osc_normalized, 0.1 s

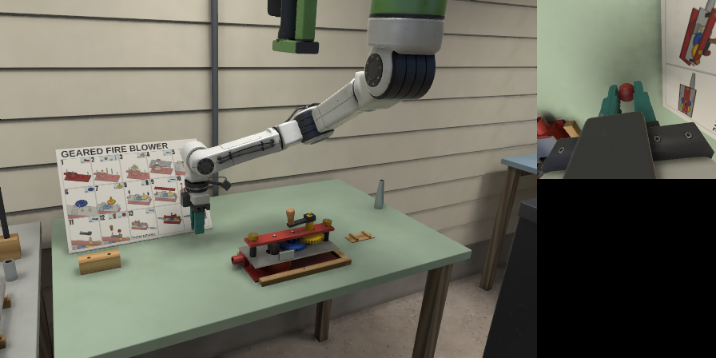R 770 293 47, 0 0 -100, 100 0 0, 23. Base. Camera -328 623 609, 84 -43 -33, -44 -90 4

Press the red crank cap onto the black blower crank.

[-0.058, -0.035, 0.138, 0.000, 0.000, 0.000, 0.74, 0.000, 0.000, 0.000]
